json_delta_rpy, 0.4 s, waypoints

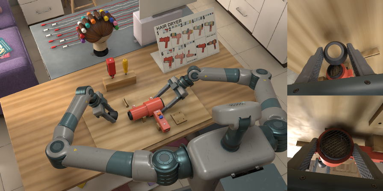R 564 85 66, -11 76 -64, -99 -14 0, 84. L 561 356 68, -5 -44 -90, 99 -11 0, 57. Base. Camera -367 462 1502, 57 -17 -80, -29 -96 0

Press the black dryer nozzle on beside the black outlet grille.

{"right": {"position": {"x": 0.2, "y": 0.0, "z": 0.1}, "rotation": {"roll": 0.0, "pitch": -0.1, "yaw": -0.1}, "grip": 0.57}, "left": {"position": {"x": -17.3, "y": -32.9, "z": 8.1}, "rotation": {"roll": -20.1, "pitch": 1.9, "yaw": 8.5}, "grip": 0.35}, "base": {"forward": 0.2, "left": 0.1, "turn_left": 0.0}}
